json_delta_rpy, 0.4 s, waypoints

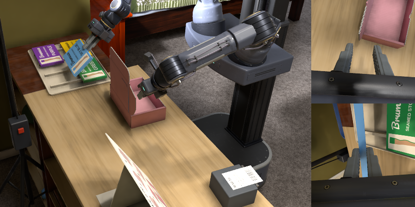R 630 -244 876, 70 -5 -71, -71 5 -70, 11. L 605 245 940, 8 -60 -79, -99 -13 0, 34. Base. Camera 1226 1353 1870, -41 -68 -61, -87 49 4

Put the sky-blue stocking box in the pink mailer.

{"right": {"position": {"x": -147.9, "y": 68.7, "z": 24.9}, "rotation": {"roll": 0.5, "pitch": 6.1, "yaw": -1.4}, "grip": 0.08}, "left": {"position": {"x": 20.4, "y": -2.8, "z": -0.5}, "rotation": {"roll": 0.3, "pitch": 0.4, "yaw": -12.8}}}
